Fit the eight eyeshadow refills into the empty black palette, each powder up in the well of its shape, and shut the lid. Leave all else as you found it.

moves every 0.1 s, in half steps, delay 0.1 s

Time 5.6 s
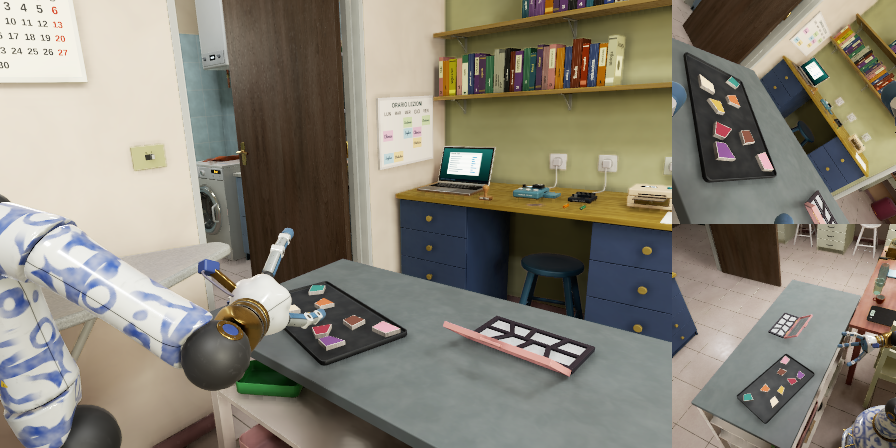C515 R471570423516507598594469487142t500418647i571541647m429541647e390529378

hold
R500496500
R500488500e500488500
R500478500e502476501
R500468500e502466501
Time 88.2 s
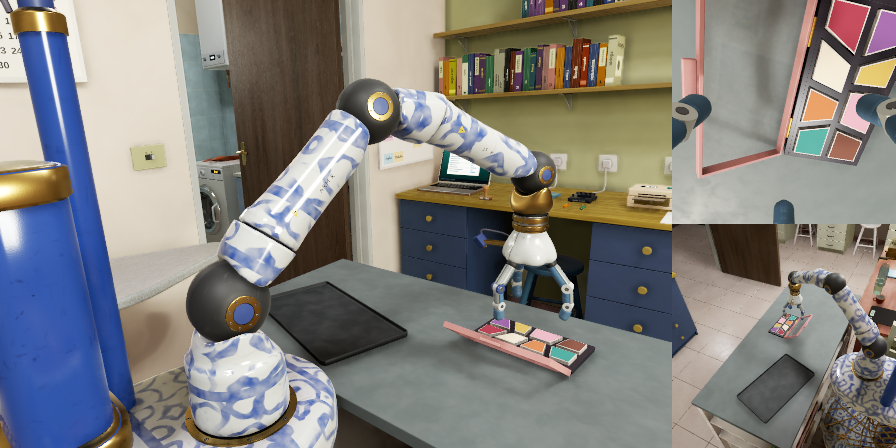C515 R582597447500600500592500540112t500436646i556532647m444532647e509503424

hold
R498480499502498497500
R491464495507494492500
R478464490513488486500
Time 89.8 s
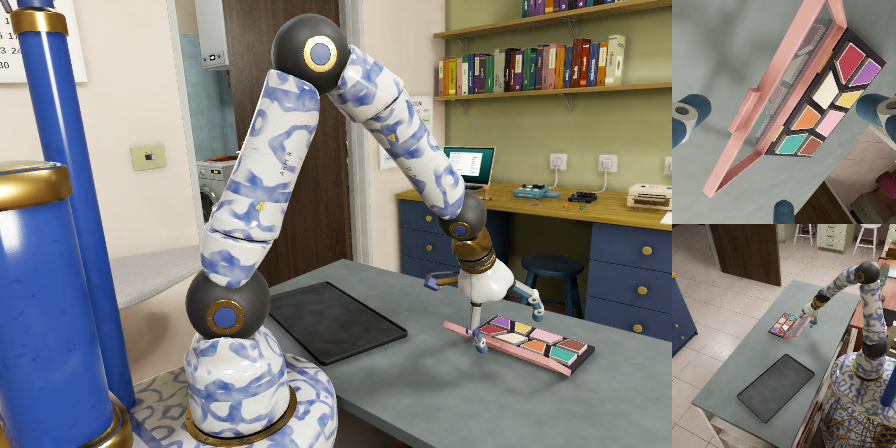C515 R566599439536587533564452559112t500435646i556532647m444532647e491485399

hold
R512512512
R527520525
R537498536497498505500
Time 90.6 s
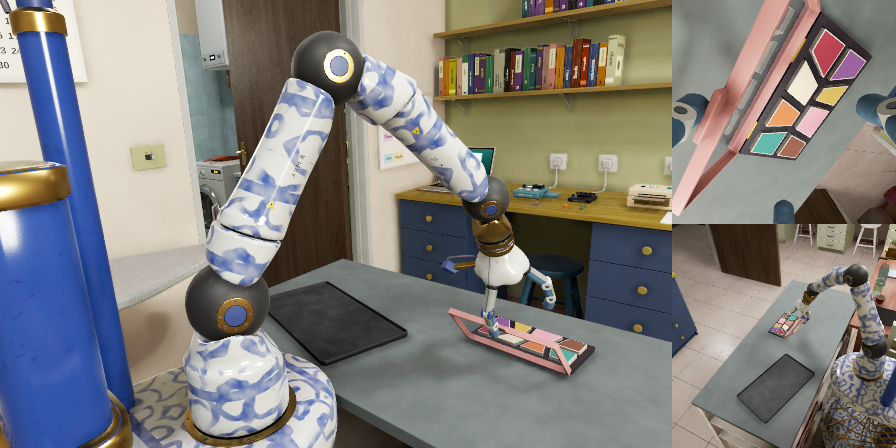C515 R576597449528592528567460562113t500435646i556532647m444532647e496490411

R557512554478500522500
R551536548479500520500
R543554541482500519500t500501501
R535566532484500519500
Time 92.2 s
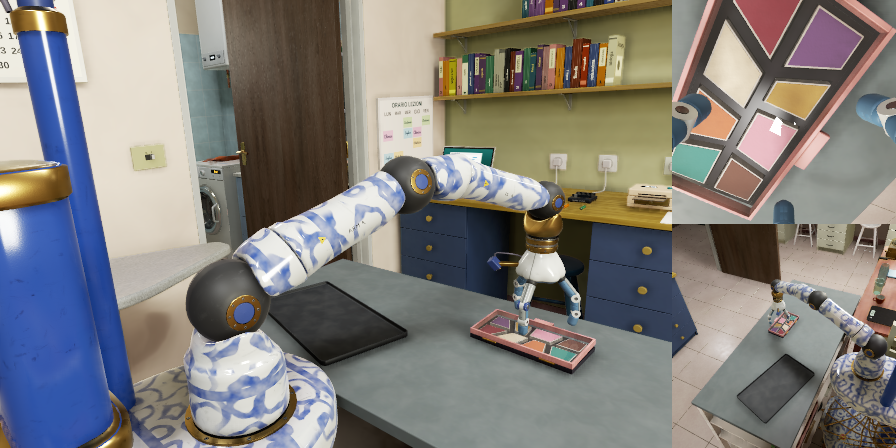C515 R597615468500600500573500568113t500435647i556532647m444532647e524532436

R489524491
R495530497
R498530499
R498528499m499500500
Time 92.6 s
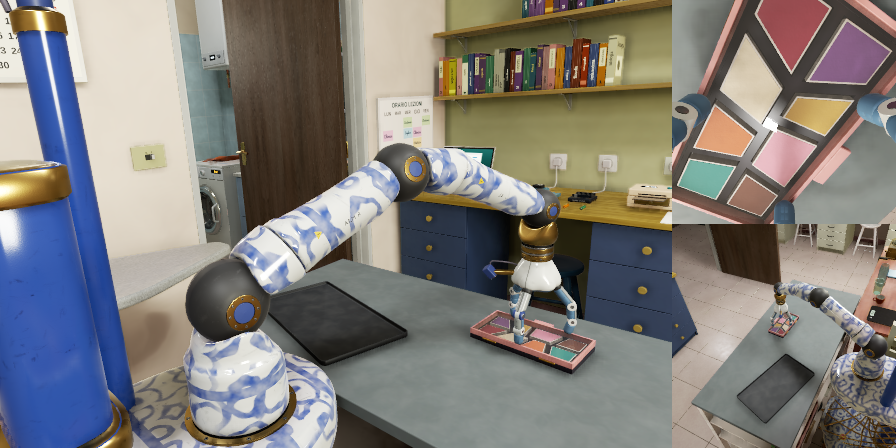C515 R594618466501600500573499568113t500435647i556533647m445533647e522529436

hold
Rm499499500
Rt500499500
R498522499t500496500i502500500m497500500
R498506499t500490500i508503500m491503500
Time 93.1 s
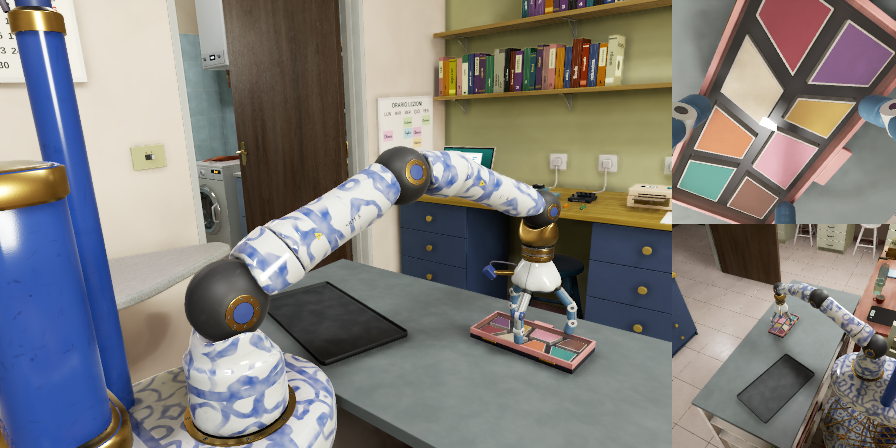C515 R594618466500600500573500568114t500436646i556534646m444533646e523530436

R497482498t500483500i515506500m484506500
R486454492t500483499i519508498m480509498
R470438485t500491500i509505500m491505500
R458446478t500498500i501502500m500501500
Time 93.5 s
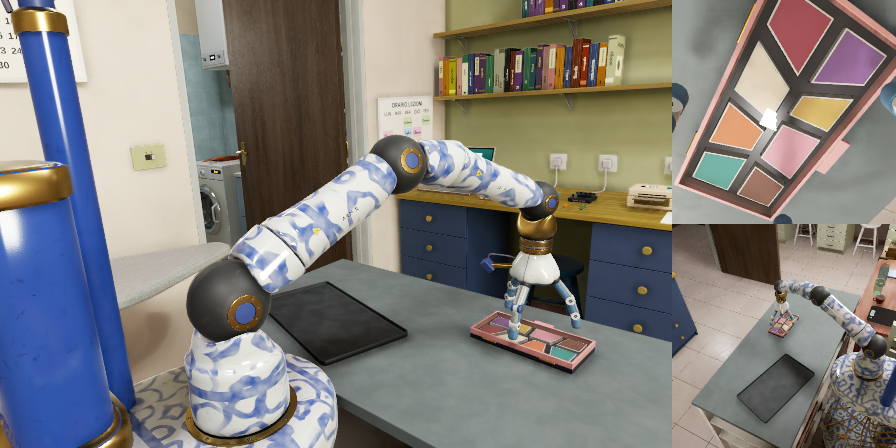C515 R592612464500600500573500568142t500418646i573541646m426541645e521525435

R456460476i497499501
R463470481m503499501
R471480486
R486490492
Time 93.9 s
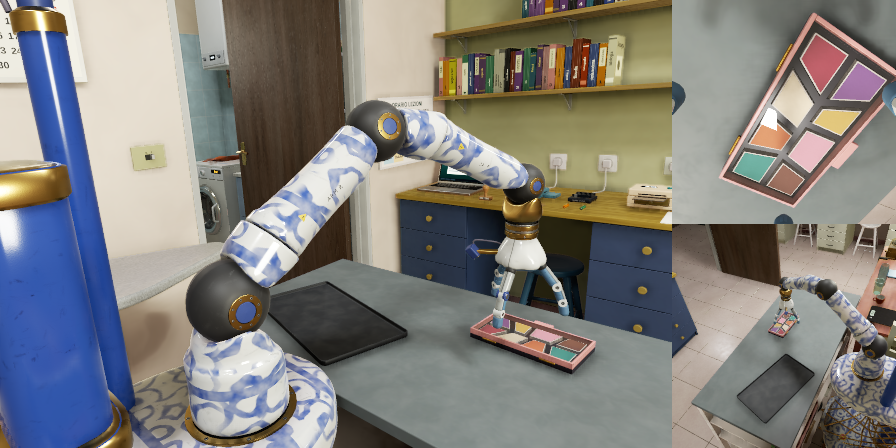C515 R583604460501600500573499568142t500418646i571541646m429541646e513511432

hold
hold
hold
hold
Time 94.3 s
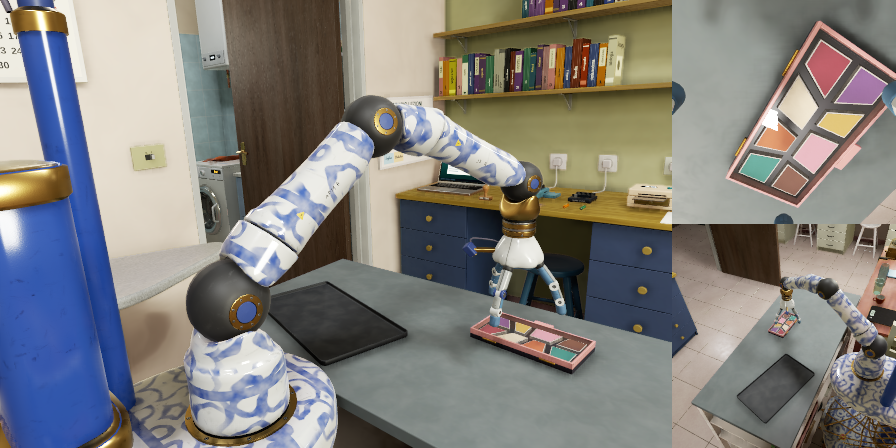C515 R582603459500600500573500568142t500418646i571541646m429541647e511509432

hold
hold
hold
hold
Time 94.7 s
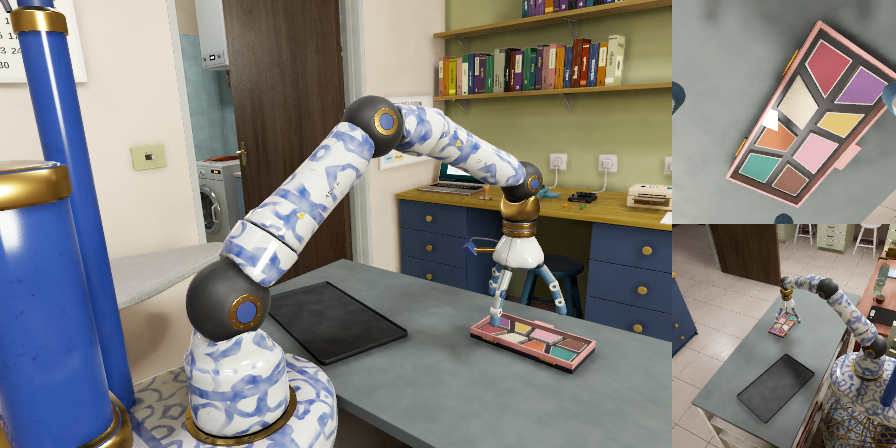C515 R582603459500600500573500568142t500418646i571541646m429541647e511509432

hold
hold
hold
hold
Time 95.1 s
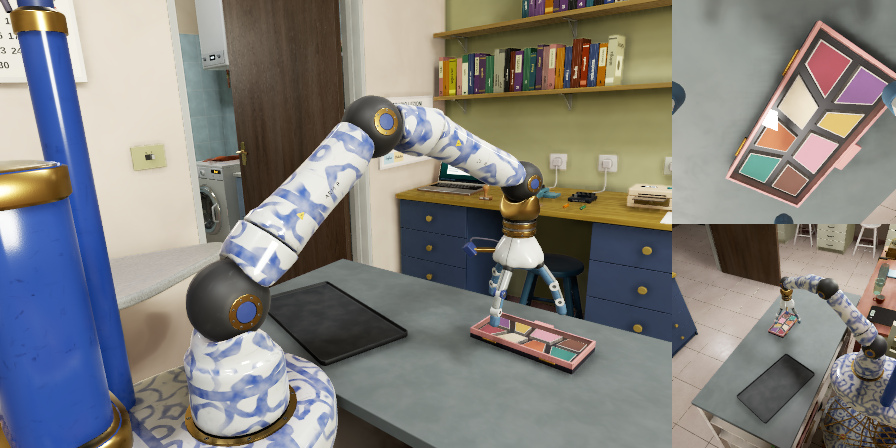C515 R582603459500600500573500568142t500418646i571541646m429541647e511509432

done
